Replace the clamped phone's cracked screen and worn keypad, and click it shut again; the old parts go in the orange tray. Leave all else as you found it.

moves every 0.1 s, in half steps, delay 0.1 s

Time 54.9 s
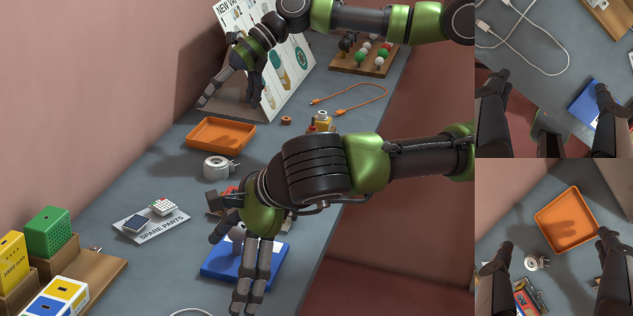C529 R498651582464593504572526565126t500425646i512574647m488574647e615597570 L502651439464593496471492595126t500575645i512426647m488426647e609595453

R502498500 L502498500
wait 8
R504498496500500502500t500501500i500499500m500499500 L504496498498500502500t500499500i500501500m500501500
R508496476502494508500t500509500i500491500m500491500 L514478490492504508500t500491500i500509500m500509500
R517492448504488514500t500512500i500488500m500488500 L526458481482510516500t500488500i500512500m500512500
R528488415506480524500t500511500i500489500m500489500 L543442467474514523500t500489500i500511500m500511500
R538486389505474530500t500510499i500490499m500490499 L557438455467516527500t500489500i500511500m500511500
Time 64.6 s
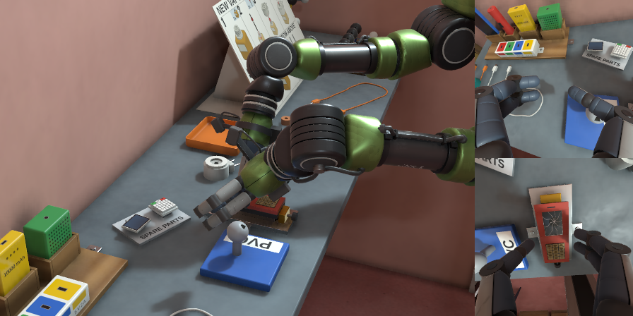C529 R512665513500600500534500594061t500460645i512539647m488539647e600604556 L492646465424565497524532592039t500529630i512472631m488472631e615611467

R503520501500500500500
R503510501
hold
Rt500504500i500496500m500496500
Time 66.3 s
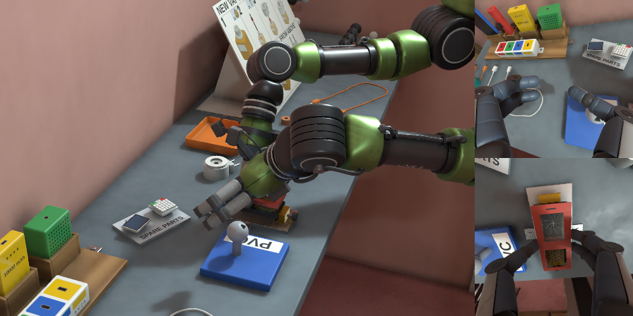C529 R512665514500600500534500594043t500471644i512531647m488531647e600604556 L492646465424565497524532592039t500529630i512472631m488472631e615611467

R503472501
hold
hold
hold
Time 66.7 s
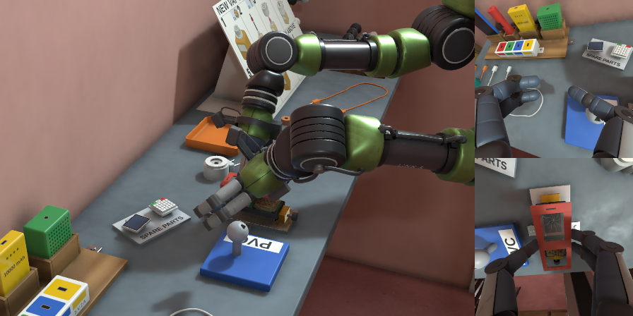C529 R512661514500600500534500594043t500471644i512531647m488531647e600604556 L492646465424565497524532592039t500529630i512472631m488472631e615611467

hold
R515502516t500543477i500462484m500462484
R530506533t500538482i500466487m500466487
R553512559t500534485i500469489m500469489
R566516577t500532487i500471490m500471490
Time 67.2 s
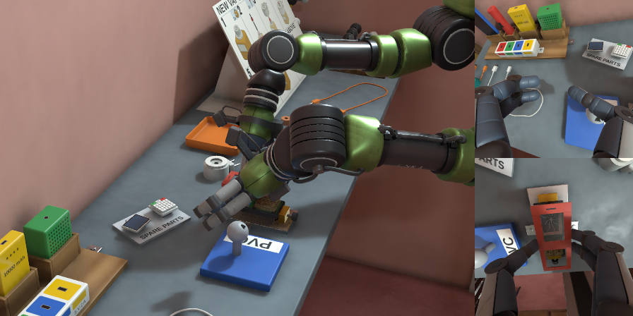C529 R513661515500600500534500594043t500471644i512531647m488531647e602604557 L492646465424565497524532592039t500529630i512472631m488472631e615611467

R577522588t500530489i500472491m500472491
R579526594t500529490i500474492m500474492
R574534585t500528490
R565540573i500475492m500475492
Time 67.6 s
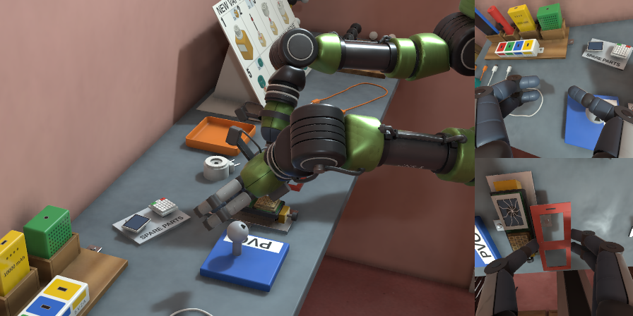C529 R524665528500600500534500594043t500470644i512531647m488531647e614609563 L493646465424565497524532592039t500529630i512472631m488472631e615611467

R549542554t500528491i500476493m500476493
R533538536
R518532519t500527491
R510528509t500521494i500482495m500482495
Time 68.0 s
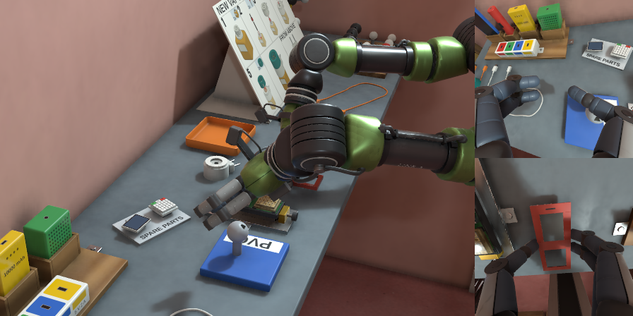C529 R532671538500600500534500594044t500470645i512531647m488531647e624611566 L493646465424565497524532592039t500529630i512472631m488472631e615611467

R503518503t500507499i500494499m500494499
R503510501t500499500i500501500m500501500
Rt500498500i500502500m500502500
Rt500498500i500503500m500503500
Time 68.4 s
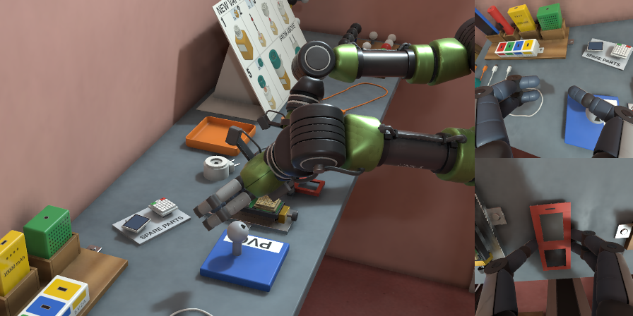C529 R533674539500600500534500594046t500468645i512531647m488531647e625611566 L492646465424565497524532592039t500529630i512472631m488472631e615611467

R503502501t500497500i500505500m500505500
Rt500494500i500508500m500508500
Ri500508500m500508500
R503502501i500507500m500507500
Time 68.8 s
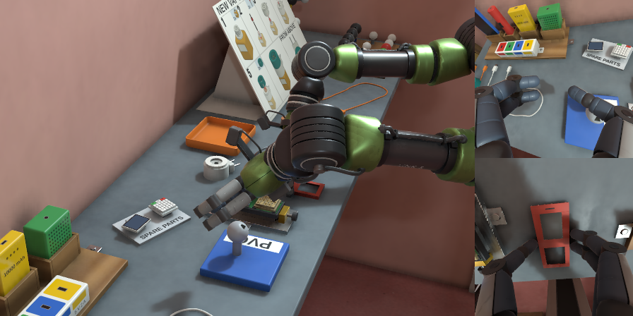C529 R533674539500600500534500594053t500464645i512534646m488534646e624611566 L492646465424565497524532592039t500529630i512472631m488472631e615611467

R504492500498500505500i500505500m500505500 L505502513500500496500
R507476502495500510500 L511508534502500484500
R514462503493500522500i500501500m500502500 L518514562504500473500
R519456504492502533500i500498500m500498500 L523518586504498462500
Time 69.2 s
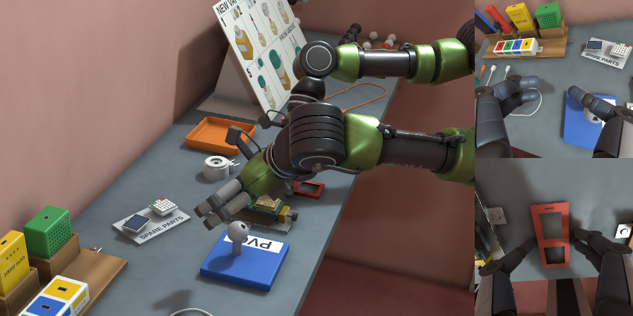C529 R533674539498600500534501594063t500461645i512541646m488541646e626612566 L493647467426567497525531592039t500529630i512472631m488472631e615612466

R527460504489502543500 L527522601504498455500
R532462505487502548500m500497500 L528522609505498453500
R534466506487502548500i500498500 L528524609505498451500
R537468507487502548500i500499500 L527524608504498449500
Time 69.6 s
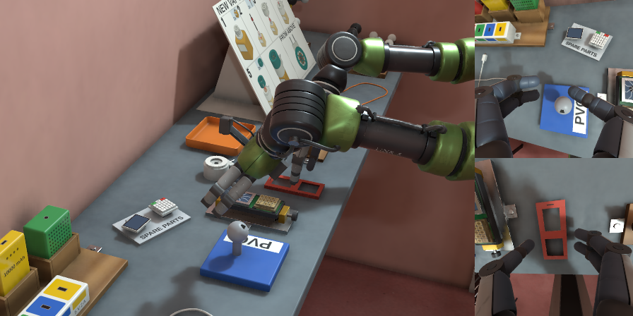C529 R536667539479598494534513593062t500461645i512539646m488539646e640613568 L497651481442582498530523593039t500529630i512472631m488472631e609612464

R536472505487502548500 L526526606504498449500
R538474504485502551500 L525528602504498449500
R536474505487502548500 L526530599502498450500
R536474505488504546500 L524534594502498450500
